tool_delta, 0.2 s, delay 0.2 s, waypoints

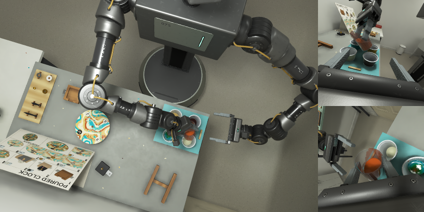R 162 1181 34, 63 75 -22, -74 49 -45, 56. L 277 1187 60, -97 14 19, 19 0 98, 110. Base. Camera 1344, 1 99 13, 100 -1 0

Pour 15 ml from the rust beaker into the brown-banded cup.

R499498514520467534495 L501499501500500500500 B500500500
